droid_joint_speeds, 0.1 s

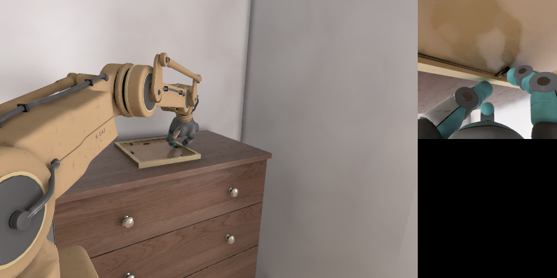R joints -45 79 99 6 63 -52, 645 639 35, 25 39 -89, -13 92 37, 39, tips 0 -3 115, 35 20 119, -40 23 120. Torso joints 163. Camera 71 -307 340, 57 78 -25, 81 -58 5

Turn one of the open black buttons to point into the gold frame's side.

[0.00, 0.05, -0.07, 0.01, 0.03, -0.03, 0.69, 0.000, 0.000, 0.000, 0.007, 0.004, 0.014, 0.000, 0.000, 0.000, 0.000]
